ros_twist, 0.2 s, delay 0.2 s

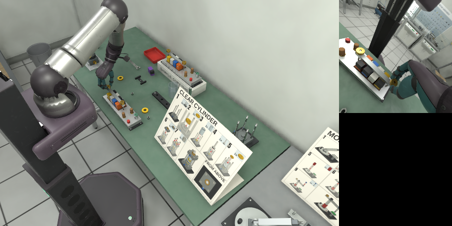R 398 191 92, -3 -2 -100, -100 2 3, 16, tips 13 30 124, 24 59 126, 6 62 125, -10 43 56, -22 42 51. Base. Camera -174 -697 1009, 51 41 -75, 63 -78 0

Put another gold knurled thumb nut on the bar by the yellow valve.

twist: {linear: {x: 0.000, y: -0.002, z: -0.001}, angular: {x: 0.02, y: 0.03, z: -2.06}}
gripper: {position: 0.001}
thumb: {thumb_x: 0.000, thumb_y: 0.000, thumb_z: 0.000}
index: {index_x: 0.000, index_y: 0.000, index_z: 0.000}
middle: {middle_x: 0.000, middle_y: 0.000, middle_z: 0.000}
ring: {ring_x: 0.000, ring_y: 0.000, ring_z: 0.000}
little: {little_x: 0.000, little_y: 0.000, little_z: 0.000}
cmd_vel: {linear: {x: 0.000, y: 0.000}, angular: {z: 0.00}}
